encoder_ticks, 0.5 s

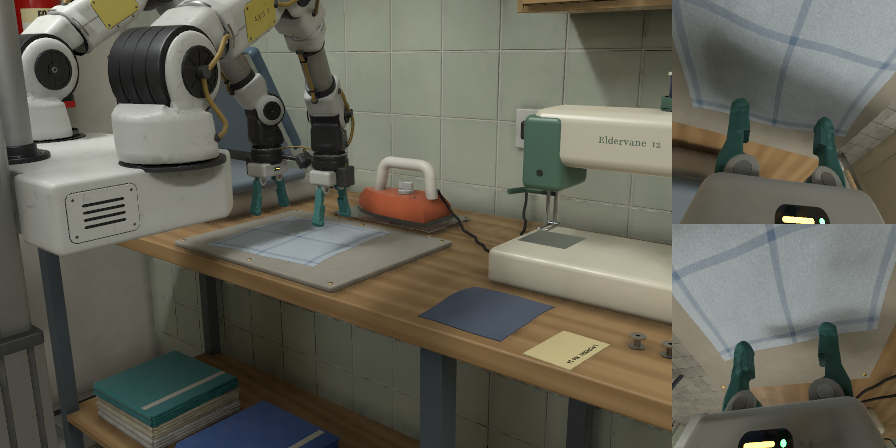R joints -13 59 11 80 -14 42 -68, 514 -7 71, 0 0 -100, 99 13 0, 72. L joints 7 52 13 95 -18 35 -66, 498 152 71, 0 0 -100, -99 -13 0, 72. Torso joints 753. Camera -418 -912 395, 70 67 -25, 69 -73 -3
1901,2717,2175,2960,1887,2525,1273,72,2127,2639,2198,3128,1842,2447,1292,72,753

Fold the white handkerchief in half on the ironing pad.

1886,2763,2168,2921,1882,2525,1281,72,2129,2679,2189,3109,1835,2426,1288,72,753
